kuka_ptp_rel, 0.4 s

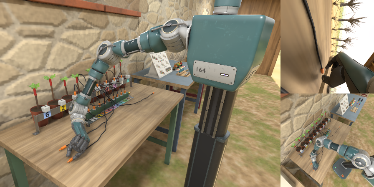R joints 39 70 -99 66 14 55 -29, 420 -384 24, 77 23 -60, -27 96 3, 10, tips 15 29 124, 15 64 125, 6 44 74, -10 40 66, -22 39 59. Torso joints 830. Base. Camera 654 213 558, -68 -63 -37, -70 72 6

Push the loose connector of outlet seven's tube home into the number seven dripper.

PTP_REL {A1 -1.07, A2 -1.57, A3 0.22, A4 -2.37, A5 0.59, A6 0.94, A7 -0.65}
GRIP(10.5)
